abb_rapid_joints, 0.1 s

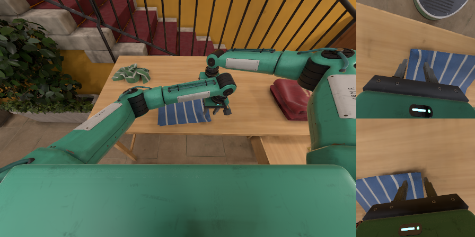R joints 91 30 -109 79 97 -69 -136, 681 -170 875, 0 7 -100, 6 -100 -7, 43. L joints 66 -8 -80 79 61 -101 86, 507 -175 876, 4 7 -100, -5 100 6, 45. Torso joints 639. Base. Head 0 57. Camera 126 -1 1416, 54 0 -84, 0 -100 0
T_ROB_R: MoveAbsJ [91.0,29.8,-109.1,78.7,97.4,-69.1,-136.3], vmax, fine, tool0;
T_ROB_R: g_MoveTo 43.4;
T_ROB_L: MoveAbsJ [66.4,-8.0,-80.0,79.1,61.0,-101.2,85.7], vmax, fine, tool0;
T_ROB_L: g_MoveTo 44.8;
Set_torso [639.0];
Set_base [0.0,0.0,0.0];
Set_head [0.1,57.4];

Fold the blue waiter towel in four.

T_ROB_R: MoveAbsJ [89.6,30.0,-109.4,78.9,96.3,-67.8,-136.1], vmax, fine, tool0;
T_ROB_L: MoveAbsJ [65.2,-8.2,-80.8,77.9,60.1,-99.9,85.2], vmax, fine, tool0;
Set_base [0.0,0.2,0.0];
Set_head [0.1,57.3];
